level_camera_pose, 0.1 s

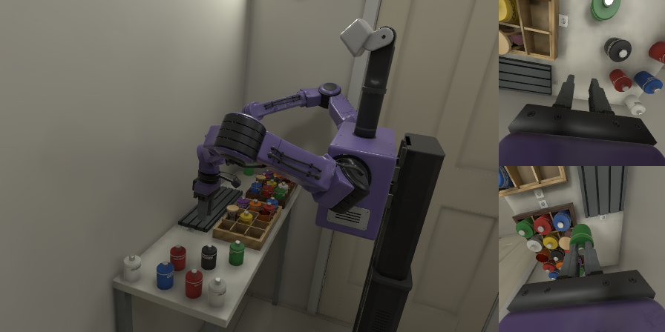R 49 505 1426, 3 99 10, -94 0 33, 15. L -94 551 978, -5 100 2, -34 0 -94, 30. Base. Camera 677, 3 36 93, 100 -9 0
R512626606503599510406500533015 L476638495495600502466500406030 B500500500

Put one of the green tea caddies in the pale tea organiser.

R512623590504599510406500533009 L465640484493600502467500406030
